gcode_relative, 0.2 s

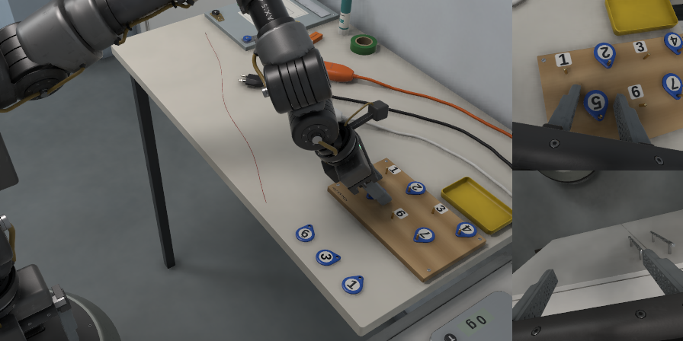R 504 85 118, 0 0 -100, 0 100 0, 110. L 457 697 29, 25 56 -79, 91 -42 0, 44. Camera 954 127 755, -61 39 -69, 54 84 -1

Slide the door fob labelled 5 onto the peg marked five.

T2 G91 G1 X0.3 Y0.6 Z10.0
